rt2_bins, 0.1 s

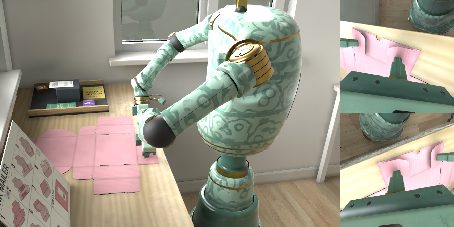R 355 -158 21, -6 40 -91, -11 91 41, 0. L 336 2 22, 5 -40 -91, -12 91 -41, 0. Base. Camera 298 1285 839, -3 -89 -45, -100 2 4

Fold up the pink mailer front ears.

0 122 124 128 129 128 132 254 120 123 129 128 128 132 255 128 128 128
